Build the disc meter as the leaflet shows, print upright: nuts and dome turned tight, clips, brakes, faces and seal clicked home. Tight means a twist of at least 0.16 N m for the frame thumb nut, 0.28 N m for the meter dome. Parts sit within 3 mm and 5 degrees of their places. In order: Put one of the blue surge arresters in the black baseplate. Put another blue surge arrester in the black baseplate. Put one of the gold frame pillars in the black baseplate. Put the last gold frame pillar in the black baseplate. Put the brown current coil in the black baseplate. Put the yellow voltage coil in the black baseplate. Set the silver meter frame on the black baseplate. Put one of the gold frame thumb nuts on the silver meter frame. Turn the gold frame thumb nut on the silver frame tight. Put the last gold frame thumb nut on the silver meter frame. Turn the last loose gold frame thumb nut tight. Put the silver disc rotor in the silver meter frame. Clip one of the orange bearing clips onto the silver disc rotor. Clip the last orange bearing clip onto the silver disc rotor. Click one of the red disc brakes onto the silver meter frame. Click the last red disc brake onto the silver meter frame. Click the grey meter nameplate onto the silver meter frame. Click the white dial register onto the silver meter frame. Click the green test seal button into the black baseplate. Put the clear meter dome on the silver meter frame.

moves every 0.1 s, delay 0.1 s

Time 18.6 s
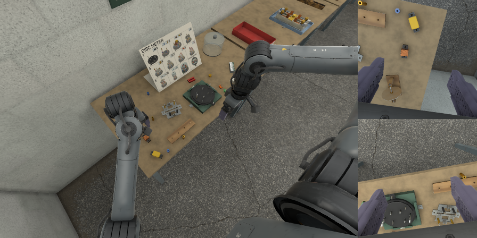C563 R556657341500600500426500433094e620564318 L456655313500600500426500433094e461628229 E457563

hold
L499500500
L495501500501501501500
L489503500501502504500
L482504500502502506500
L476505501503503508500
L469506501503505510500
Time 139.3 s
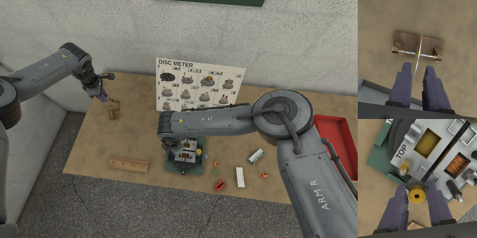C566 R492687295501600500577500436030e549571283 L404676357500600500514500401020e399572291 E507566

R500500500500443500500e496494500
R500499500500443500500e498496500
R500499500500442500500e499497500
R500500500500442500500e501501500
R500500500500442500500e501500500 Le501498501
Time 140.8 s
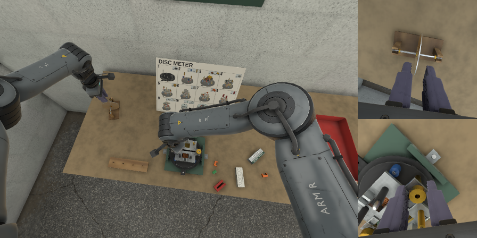C566 R492687295500600500419500559028e546567282 L404676357500600500514500401020e399572291 E507566

R500500500500535500500
R500500501500555500500
R500500501500558500500
R500500500500558500500
R500500500500558500500
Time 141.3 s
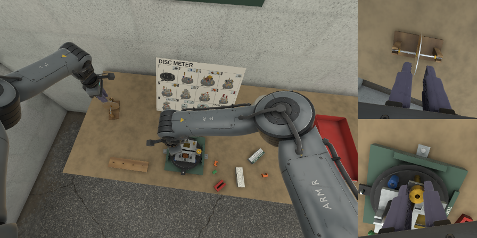C566 R492687295500600500489500599021e553576282 L404676357500600500514500401020e399572291 E507566

R500500500500558500500
R500500500500557500500
R500500500500557500500e506514497
R500500500500558500500
R500500500500558500500
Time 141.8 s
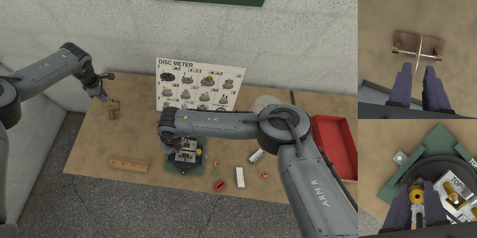C566 R492687295500600500585500553021e557586281 L404676357500600500514500401020e399572291 E507566

R500500500500558500500e503512497
R500500500500558500500e499501500
R500500500500558500500e500501500
R500500500500557500500e500501500
R500500500500557500500e498497501
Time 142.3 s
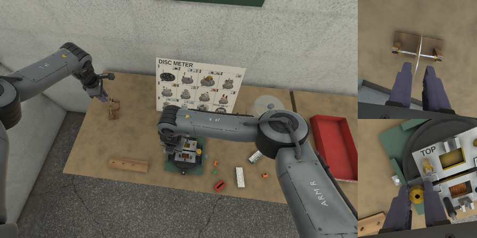C566 R492687295500600500585500448021e558589280 L404676357500600500514500401020e399572291 E507566

R500500500500558500500e499500500
R500500500500558500500e500501500
R499500500500558500500e500503499
R499500500500558500500e499500500
R499500500500558500500e499497501
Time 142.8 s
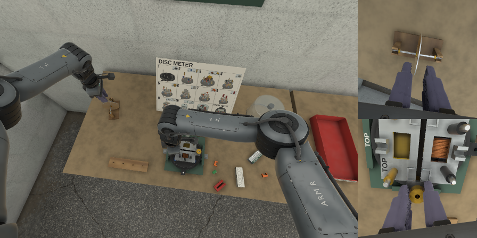C566 R493687295500600500491500400021e557589280 L404676357500600500514500401020e399572291 E507566

R499500500500558500500e500502500
R499500500500558500500e500500500
R499500500500558500510
R499500501500558500509
R500500501500554500500e503513496
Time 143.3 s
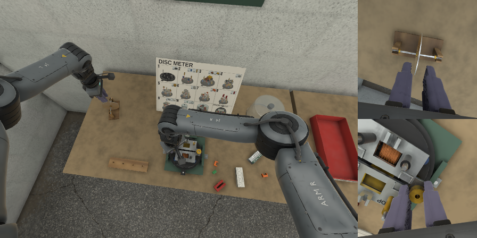C566 R492687295500600499407500464021e558592279 L404676357500600500514500401020e399572291 E507566

R500500501500533500500
R500500500500511500500
R500500499500502500500
hold
hold
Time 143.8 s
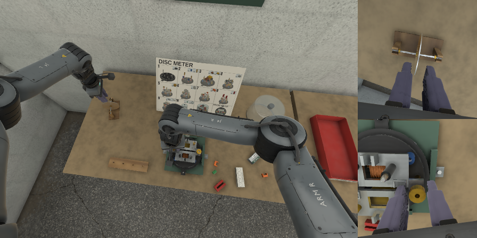C566 R492687295500600500400500493030e559594278 L404676357500600500514500401020e399572291 E507566

hold
R500500500500475500500
R500500500500450500500
R500500500500443500500e495483505
R500500500500443500500
R500500501500442500500
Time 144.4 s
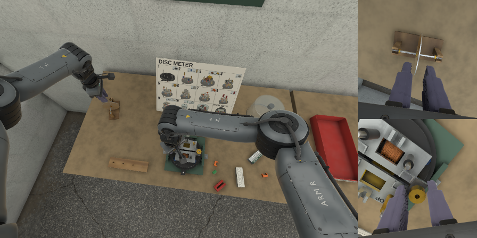C566 R492687295500600500429500430030e558590280 L404676357500600500514500401020e399572291 E507566

R500500500500442500500e491481505
R500500500500443500500
R500500500500442500500
R500500500500442500500
R500500500500442500500e489480502
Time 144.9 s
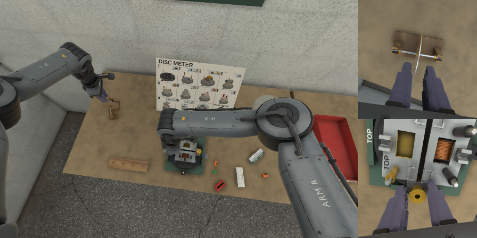C566 R492687295500600500542500409030e553578282 L404676357500600500514500401020e399572291 E507566

R500499500500443500500
R500499500500443500500e487480501
R500500500500442500500e491486500
R500500500500442500500e497495500
R500500500500443500500e499498500
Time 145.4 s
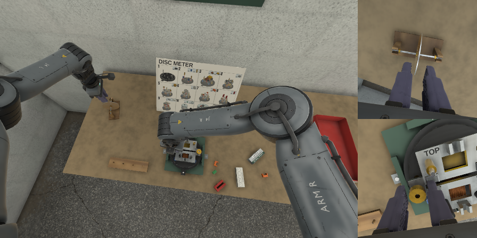C566 R492687295500600500600500498030e548570283 L404676357500600500514500401020e399572291 E507566

R500500500500443500500e499498500
R500500500500442500500e500499500
R500500500500442500500e500499500
R500500500500442500500e499498500
R500500500500442500500e499498500
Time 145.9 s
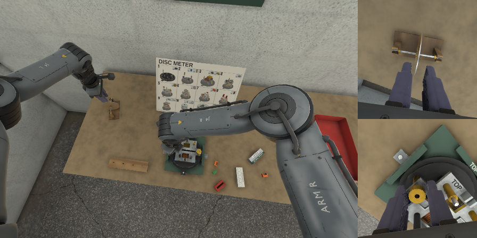C566 R493687295500600501547499588030e547568282 L404676357500600500514500401020e399572291 E507566

R499500500500442500500e501501500 Le500500499
R499500500500443500500e501502500
R500500500500443500500e501501500
R500499500500442500482e499498500 Le500499500
R500500500500442500500e498498500 Le500499500
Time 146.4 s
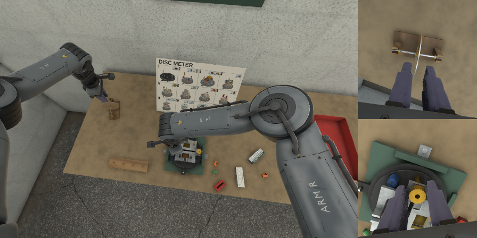C566 R492687295500600500442499581030e547568282 L404677358500600500514500401020e399572291 E507566

R500500499499450500500
R500500500500492500500
R500500501500535500500
R500500500500554500500
R500500500500558500500
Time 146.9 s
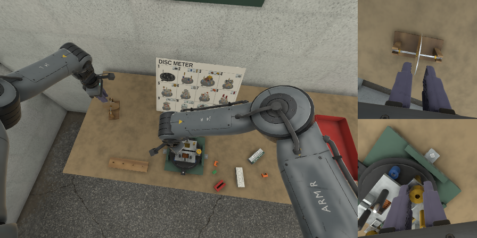C566 R492687295500600500448500585020e550572283 L404676357500600500514500401020e399572291 E507566

R500500500500558500500
R500500501500558500500
R500500501500558500500
R500500500500558500500
R500500500500557500500e507515497
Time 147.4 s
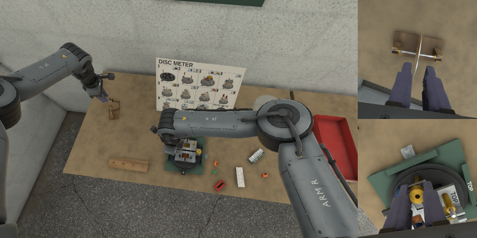C566 R492687295500600500553500585020e555583281 L404676357500600500514500401020e399572291 E507566

R500500500500558500500
R500500500500558500500
R500500500500558500500e503512497
R500500500500558500500e501504499
R500500500500558500500e500501500
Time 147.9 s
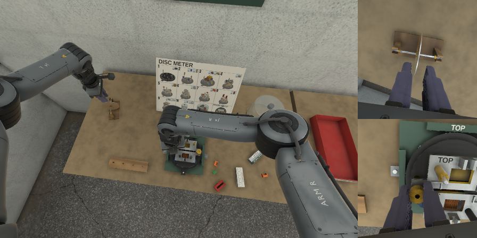C566 R492687295500600500600500500020e557589280 L404676357500600500514500401020e399572291 E507566

R500500500500557500500e500499500
R500500500500558500500e499500500
R500500500500558500500e499500500
R500500500500558500500e500501500
R500500500500558500500e499501500
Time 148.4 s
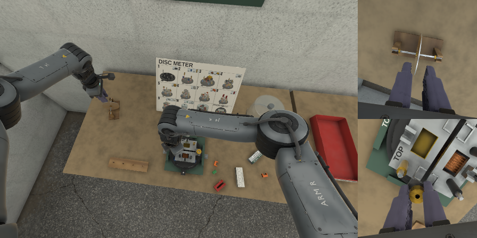C566 R493687295500600500535500406020e558589280 L404676357500600500514500401020e399572291 E507566

R499500500500558500500e500500500
R499500500500557500500e500500500
R499500500500558500500e500501500
R499500500500558500500e499500500
R499499501500558500510e500503499
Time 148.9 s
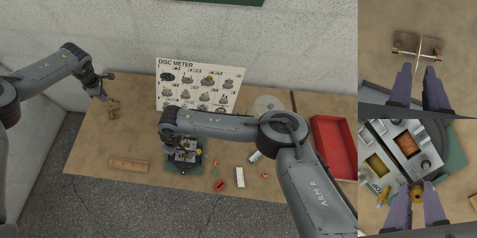C566 R492687295500600500431500427020e558590280 L404676357500600500514500401020e399572291 E507566

R499499501500558500500
R500499501500554500500
R500499501500533500500
hold
R500501499
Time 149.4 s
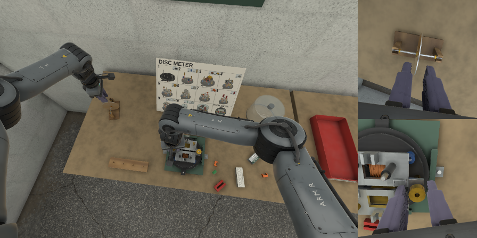C566 R492687295500600500400500492030e559595278 L404676357500600500514500401020e399572291 E507566

R500501499500500500500
R500500500
hold
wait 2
R500500500500475500500e497490504
R500500500500450500500
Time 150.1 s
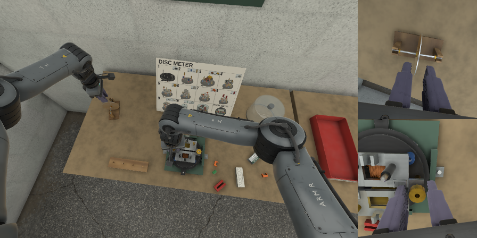C566 R492687295500600500400500493030e559595278 L404676357500600500514500401020e399572291 E507566

R500499500500443500500
R500500499500443500500e493482505
R500500500500443500500
R500500501500442500500
R500500500500442500500e491481504
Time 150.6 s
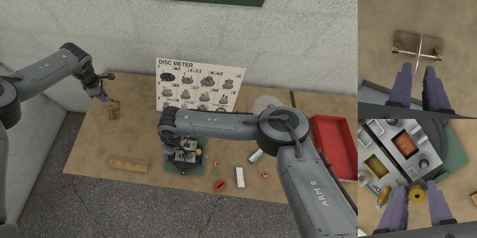C566 R492687295500600500466500406030e556584281 L404676357500600500514500401020e399572291 E507566

R500500499500442500500
R500499500500442500500
R500499500500442500500e489480502
R500500500500442500500
R499500500500443500500
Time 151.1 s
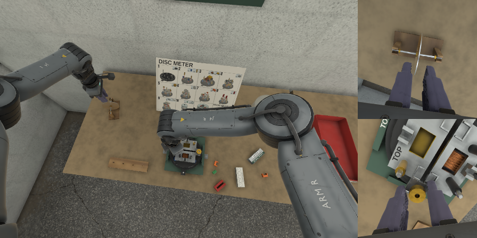C566 R493687295500600500561500421030e551575282 L404676357500600500514500401020e399572291 E507566

R500500500500443500500e492488500
R500500500500442500500e496494500
R500500500500442500500e499498500
R500500500500443500500e499498500
R500500500500443500500e499498500
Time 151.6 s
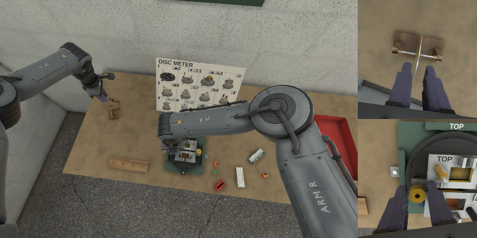C566 R492687295500600500595500530030e547568283 L404676357500600500514500401020e399572291 E507566

R500500500500442500500e499498500
R500500500500442500500e500501501
R500500500500442500500e501500500 Le500501500
R500500501500442500500e501500500 Le500502500
R499500500500442500500e500501500
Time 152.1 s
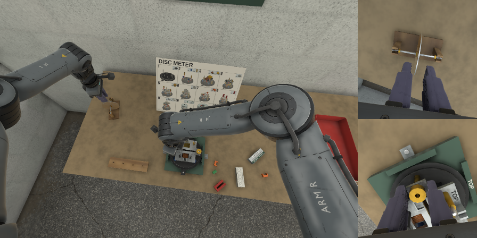C566 R493687295500600501516499599030e547568282 L404676358500600500514500401020e399573291 E507566

R499500500500442500500e502503500
R500500500500443500482e499500501
R501500499499442500500e497496500
R500499500500450500500
R500500501500492500500
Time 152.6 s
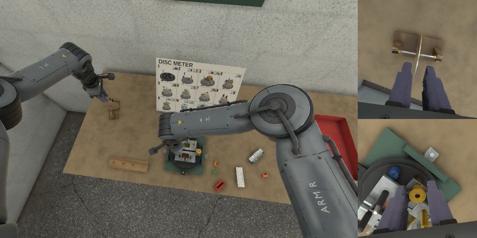C566 R492687295500600500425500566030e547568282 L404677357500600500514500401020e399573291 E507566

R500500500500535500500
R500500500500554500500
R500500500500558500500
R500500500500559500500
R500500500500558500500
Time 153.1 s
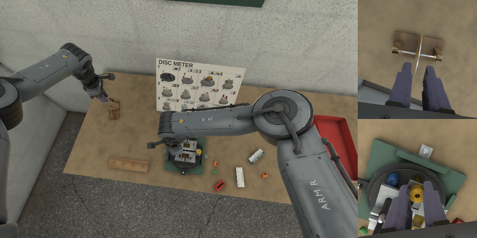C566 R492688295500600500479500598020e552577282 L404677357500600500514500401020e399573291 E507566

R500500500500557500500
R500500500500558500500
R500500500500558500500e506514498
R500500500501558500500
R500500500501558500500
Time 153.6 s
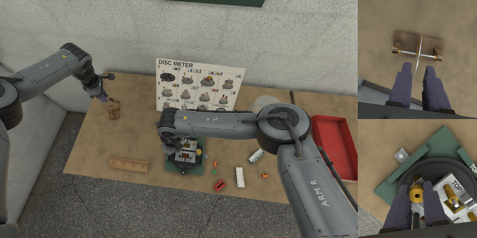C566 R492687295500600500571500571020e556584281 L404677357500600500514500401020e399573291 E507566

R500500500500558500500
R500500500500557500500e502509497
R500500500500557500500e500499500
R500500500500558500500e499496501
R500500500500558500500e500500500
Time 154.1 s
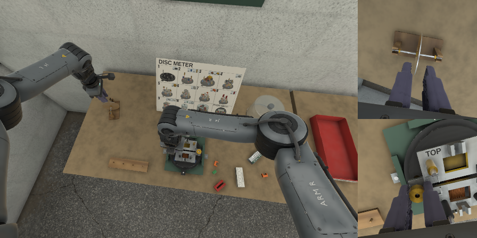C566 R492687295501600500591500458020e557589280 L404676357500600500514500401020e399573291 E507566

R500500500500558500500e500500500
R500500500500558500500e499497501
R500500500500558500500e500500500
R500500500500557500500e500501500
R500500500500558500500e502503499
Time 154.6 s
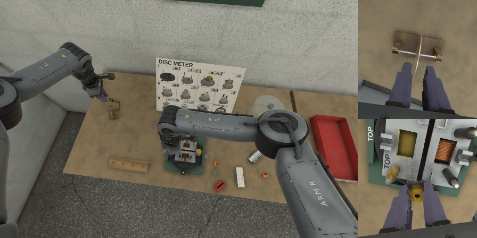C566 R492687295500600499502499400020e557589280 L404676357500600500514500401020e399573291 E507566

R500500500500558500500e501501500
R500500500500558500500e499497501
R500499500500558500510e500501500
R500499500500558500500
R500499500500554500500
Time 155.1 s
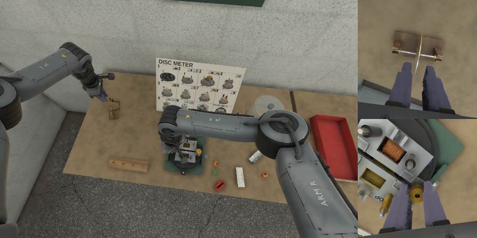C566 R492687295500600499411500454020e559592279 L404676357500600500514500401020e399573291 E507566

R500499500500533500500
R500499500500511500500
hold
R500501500
hold
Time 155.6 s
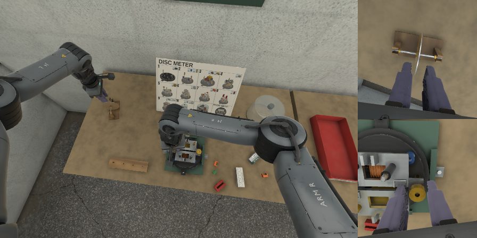C566 R492687295500600500400500493030e559594278 L404676357500600500514500401020e399573291 E507566

hold
hold
R500500500500475500500e497491503 L500510500
R500500500500451500500 L500521500
R500499500500443500500 L500526499
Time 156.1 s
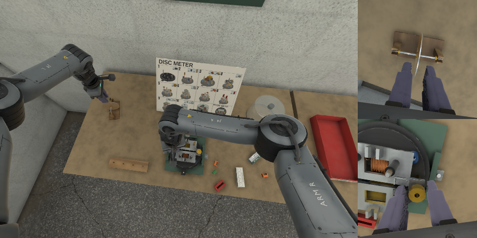C566 R492687295500600500406500467030e559593279 L404680357500600500514500401020e400574291 E507566

R500500499500442500500e494482505 L500525499
R500500500500442500500 L499520500
R500500501500443500500 L500513501
R500499501500442500500e491480504 L500506501
R500499500500442500500 L500502500
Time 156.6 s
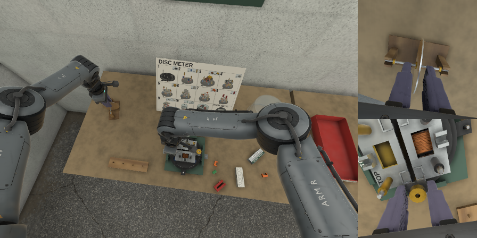C566 R492687295500600500499500400030e554581282 L404690357500600500514500401020e405583292 E507566

R500500500500443500500
R500500500500443500500e488480502 L500500500500501500500
R500500500500442500500
R500500500500442500500
R500500500500443500500e492489500
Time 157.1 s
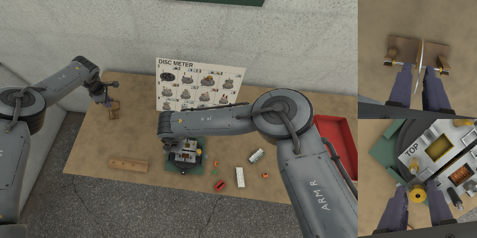C566 R492687295501600500589500455030e548570283 L404690357500600500513500401020e405583292 E507566

R500500500500442500500e498497500
R500500500500442500500e500499500
R500500500500443500500e500499500
R500499500500442500500e501499500
R500500500500442500500e501500500
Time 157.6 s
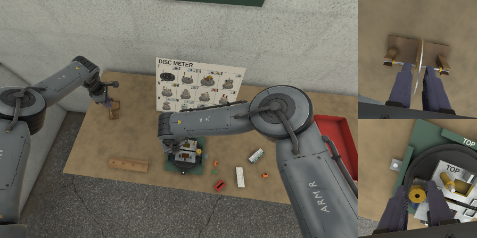C566 R492687295500600501580499560030e548569283 L404690357500600500513500401020e405583292 E507566

R500500500500442500500e501500500
R500500500500442500500e499498500
R500500500500443500500e501500500
R500500500500443500500e499500501
R500500499499442500500e499499500
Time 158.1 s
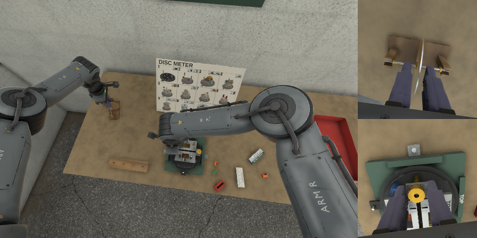C566 R492687295500600501483499598030e548569283 L404690357500600500513500401020e405583292 E507566

R499499500500442500482e498497500
R499500500500443500500
R500500500500450500500e493492499
R500500501500491500500e507510501
R501501500500536500500
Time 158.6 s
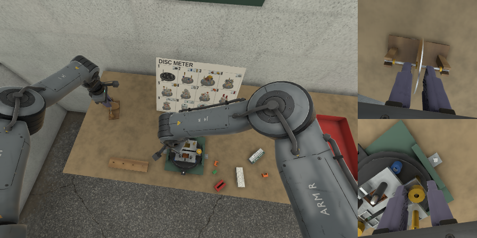C566 R492687295500600500414500552030e545566282 L404690357500600500513500401020e405583292 E507566

R501500500500555500500
R500500500500558500500
R500500500500558500500
R499500501500558500500
R499500501500558500500
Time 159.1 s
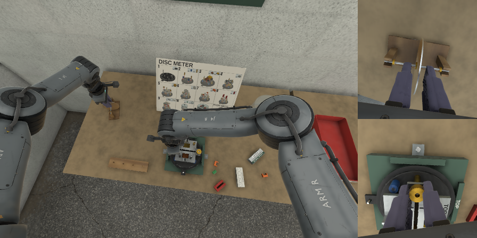C566 R492687295500600500512500599020e554580282 L404690357500600500513500401020e405583292 E507566

R500500500500557500500
R500500500500557500500e504512498
R500500500500558500500
R500500501501558500500
R500500501500558500500e503512497
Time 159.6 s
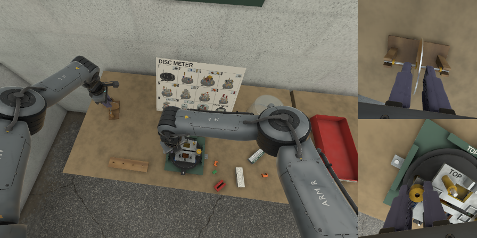C566 R492687295500600500594500533020e557588280 L404690357500600500513500401020e405583292 E507566

R500500501500558500500e501503499
R500500500500558500500e499500500
R500500500500557500500e500500500
R500500500500558500500e500500500
R500500500500558500500e500501500
